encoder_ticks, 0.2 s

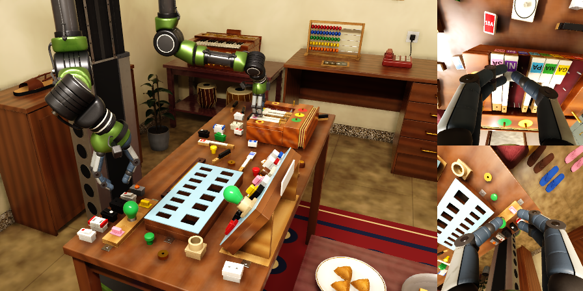R joints 36 4 97 41 -106 89, 443 -398 1019, 0 0 -100, -42 -91 0, 24, tips 0 -21 145, 12 20 147, -12 20 147. L joints 27 -8 92 -40 -74 -96, 360 435 905, 3 0 -100, -21 98 0, 6, tips 0 10 145, 12 -13 146, -12 -13 147. Torso joints 839. Base. Camera 1099 -889 1511, -52 72 -45, 81 58 0
2457,2099,3156,2514,841,3066,24,0,-21,145,12,20,147,-12,20,147,2353,1957,3090,1597,1204,953,6,0,10,145,12,-13,146,-12,-13,147,839,0,0,2048

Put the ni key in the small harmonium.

2457,2099,3156,2514,841,3065,24,0,-21,145,12,20,147,-12,20,147,2353,1957,3090,1598,1204,953,16,0,18,145,12,-17,146,-12,-17,147,839,0,0,2048
